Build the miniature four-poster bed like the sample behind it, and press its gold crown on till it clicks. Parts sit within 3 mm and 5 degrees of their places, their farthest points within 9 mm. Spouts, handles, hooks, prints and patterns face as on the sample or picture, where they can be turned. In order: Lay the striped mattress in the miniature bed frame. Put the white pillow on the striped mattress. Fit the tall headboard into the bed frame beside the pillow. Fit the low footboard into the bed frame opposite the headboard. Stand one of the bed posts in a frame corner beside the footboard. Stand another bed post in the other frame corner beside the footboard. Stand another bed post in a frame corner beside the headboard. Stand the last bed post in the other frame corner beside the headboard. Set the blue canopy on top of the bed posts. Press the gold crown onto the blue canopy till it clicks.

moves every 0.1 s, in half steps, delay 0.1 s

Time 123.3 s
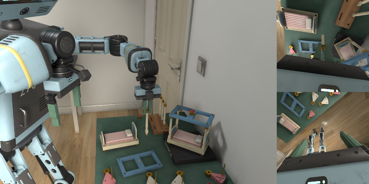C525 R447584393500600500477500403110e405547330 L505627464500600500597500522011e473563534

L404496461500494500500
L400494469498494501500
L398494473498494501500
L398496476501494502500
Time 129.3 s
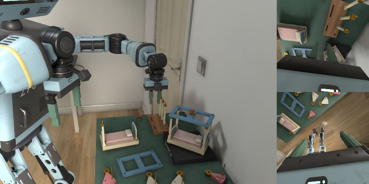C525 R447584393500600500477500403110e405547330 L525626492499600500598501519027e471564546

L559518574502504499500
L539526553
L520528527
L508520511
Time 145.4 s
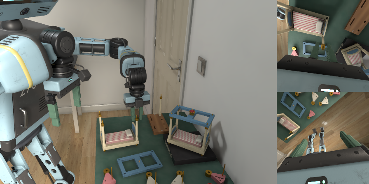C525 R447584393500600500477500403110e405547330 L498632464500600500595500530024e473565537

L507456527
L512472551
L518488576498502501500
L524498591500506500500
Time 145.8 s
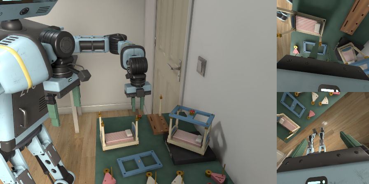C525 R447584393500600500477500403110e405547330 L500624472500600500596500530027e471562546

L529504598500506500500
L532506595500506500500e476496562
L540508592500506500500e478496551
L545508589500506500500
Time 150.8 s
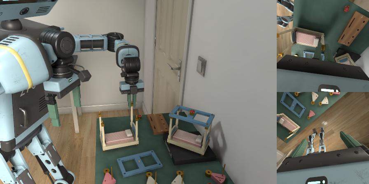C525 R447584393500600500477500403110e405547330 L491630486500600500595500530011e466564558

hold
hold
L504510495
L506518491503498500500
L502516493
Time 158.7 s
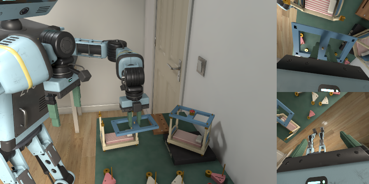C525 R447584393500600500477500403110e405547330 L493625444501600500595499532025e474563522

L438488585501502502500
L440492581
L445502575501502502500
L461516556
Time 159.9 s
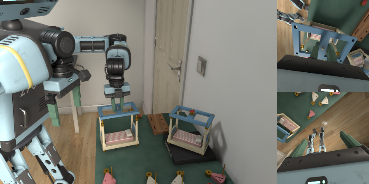C525 R447584393500600500477500403110e405547330 L476627468500600500596500529025e471564545

L500512497
L500510500
L501508502
L501506502
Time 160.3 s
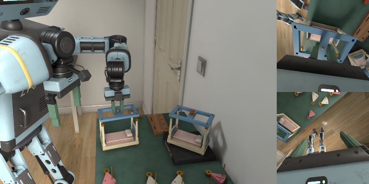C525 R447584393500600500477500403110e405547330 L476629468500600500596500529025e471565545

hold
hold
hold
L500506500
L500514500
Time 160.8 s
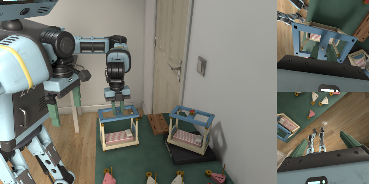C525 R447584393500600500477500403110e405547330 L476630468500600500596500529025e471566545

L500518500
L500518500
L502518499
L501522502
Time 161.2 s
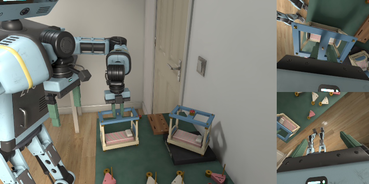C525 R447584393500600500477500403110e405547330 L476633468500600500596500529025e471567545

L501528502
L501536502
hold
L500538503
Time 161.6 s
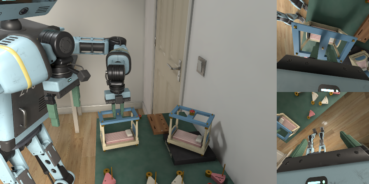C525 R446585393500600500477500403110e405548330 L476633468500600500596500529025e471568544

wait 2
L499538506
L499538508
hold
L500536510
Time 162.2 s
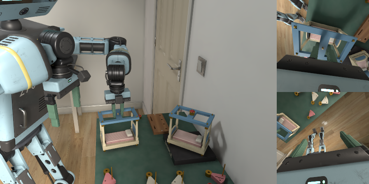C525 R446585393500600500477500403110e405548330 L476633468500600500596500529025e471568545

hold
hold
L501520504
L500506503
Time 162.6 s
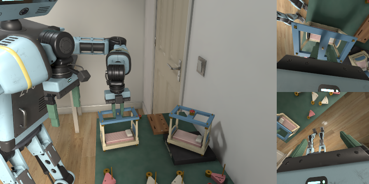C525 R446585393500600500477500403110e405548330 L476633468500600500596500529025e471568545

L500502503
L500502503500500500513
hold
L500502500
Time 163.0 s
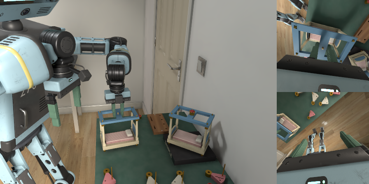C525 R447584393500600500477500403110e405547330 L476633469499600500596501529038e471568546

hold
L500500500
L500486500e502484499
L498470501
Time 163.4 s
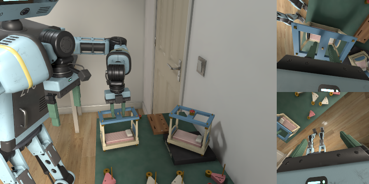C525 R447584393500600500477500403110e405547330 L476632469500600500596500529038e471566545

L500458510
L502456523500500500503
L507476547
L511502566
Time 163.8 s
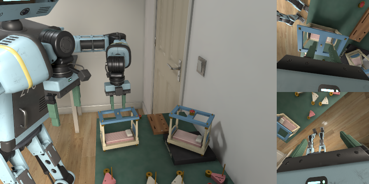C525 R447584393500600500477500403110e405547330 L477623474500600500596500529041e469562551

L515528581
L517542587
L521548589
L528550586
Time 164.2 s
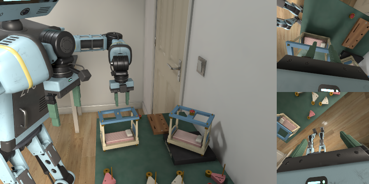C525 R447584393500600500477500403110e405548330 L481631492500600500596500529041e461566567

L535552581e464510549
L539550580
L544550577
L547552575
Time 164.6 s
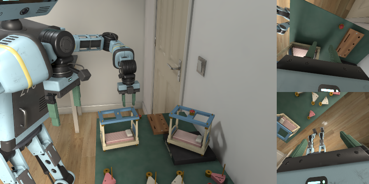C525 R447584393500600500477500403110e405547330 L489642510500600500596500529041e454568576

L548554572
L546558566
L539568553
L530570540
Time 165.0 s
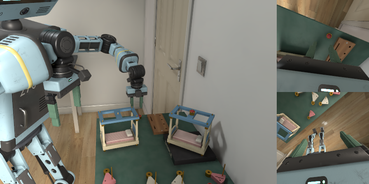C525 R447584393500600500477500403110e405547330 L499655524499600500596501529041e451573579

L517560523
L507542510
L501522502
Le503496498
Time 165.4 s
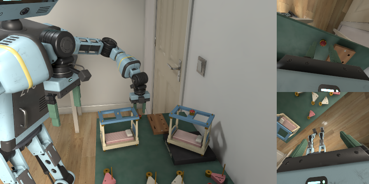C525 R447584393500600500477500403110e405547330 L501664527500600500596500529041e452576577

hold
hold
L502510499
L503518500
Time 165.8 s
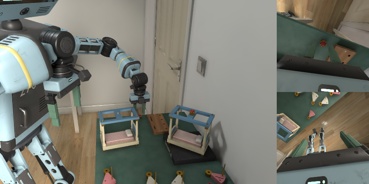C525 R447584393500600500477500403110e405547330 L501665527500600500596500529041e453576577

L501524502
L500526500
L500524497
L499516498
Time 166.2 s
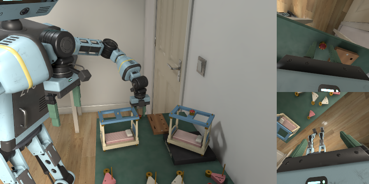C525 R447584393500600500477500403110e405547330 L501670527500600500596500529041e453578575

L500508500
hold
hold
L500500500500500500474
hold
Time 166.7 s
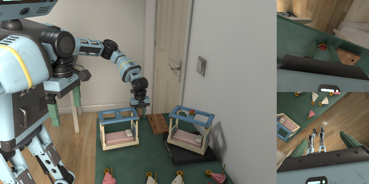C525 R447584393500600500477500403110e405547330 L501672527500600500596500529041e453579575

hold
hold
L500498500
L499484498
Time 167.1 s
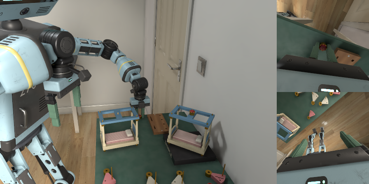C525 R447584393500600500477500403110e405547330 L501671527500600500596500529024e453579575

L495464494
L485444476
L474432457
L465430442501502502500
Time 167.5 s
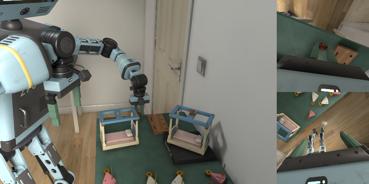C525 R447584393500600500477500403110e405547330 L499662523500600500596500529024e453575577

L459432433501504502500
L455434429500506500500e517474485
L455434429
L455434429500504503500
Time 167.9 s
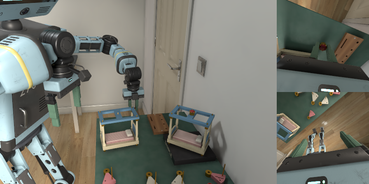C525 R447584393500600500477500403110e405547330 L490647509501600500597499526024e456569574

L455434429500504503500
L460434428500506500500
L461436427
L466434423500504500500
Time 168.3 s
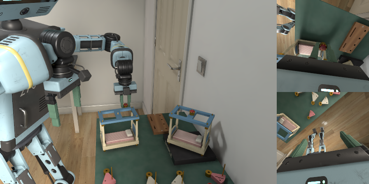C525 R447584393500600500477500403110e405547330 L481633493500600500597500523024e462565566

L474434420498504501500e536468437
L485442422498504501500e532468432
L495454425500504500500e529476432
L499482441500504500500
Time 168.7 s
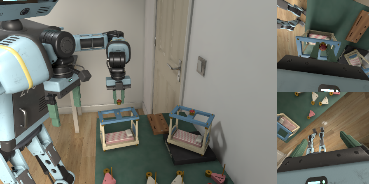C525 R447584393500600500477500403110e405547330 L476619476500600500598500520024e469559552

L501512457
L502530476
L500536490
L500524497
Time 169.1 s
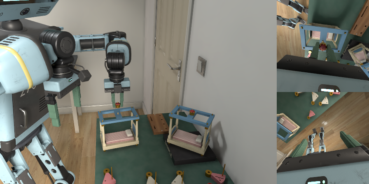C525 R447584393500600500477500403110e405548330 L476621468500600500598500519024e471561546

hold
L500500500
hold
L500502500
L501510502
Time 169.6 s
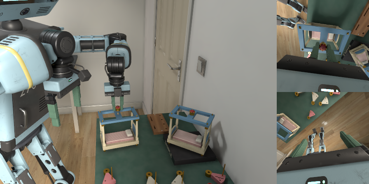C525 R447584393500600500477500403110e405548330 L476624468500600500598500519024e471562545

L500516503503502500500
L500516503
L500514500
L500512500
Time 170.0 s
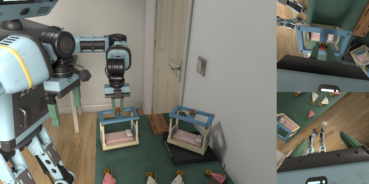C525 R447584393500600500477500403110e405548330 L476627469500600501598500518024e471564545

L500510500
hold
hold
hold
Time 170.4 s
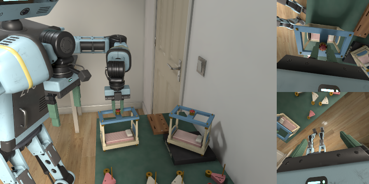C525 R447584393500600500477500403110e405548330 L476629468500600501598500518024e471565545

L500508500
L500518500
L500522500
L500528503
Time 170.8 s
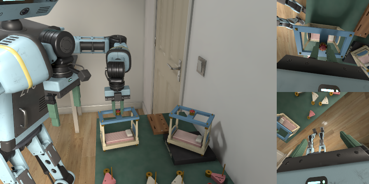C525 R446584393500600500477500403110e405547330 L476629468500600500598500518024e471565545

L500530503
hold
hold
hold
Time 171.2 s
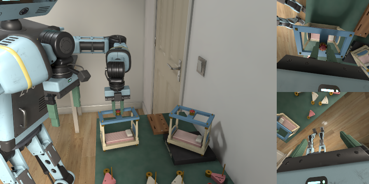C525 R446585393500600500477500403110e405548330 L476629468500600500598500518024e471565545

L498516504
L500506503
L500502500
L500500500501500502512
L498500501
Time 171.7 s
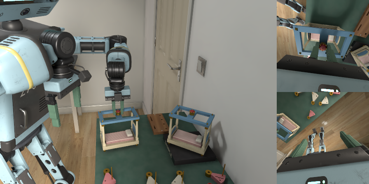C525 R447584393500600500477500403110e405548330 L476629468500600500598500518024e471565545

L498496501
L500484500
L500470500
L498452501
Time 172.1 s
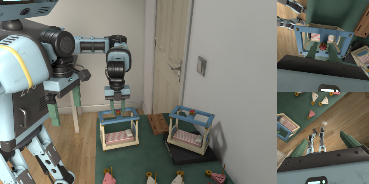C525 R447584393500600500477500403110e405547330 L476627468499600501598501518036e471564545

L497436502e498462504
L486434508e495458511
L472442516
L457460526
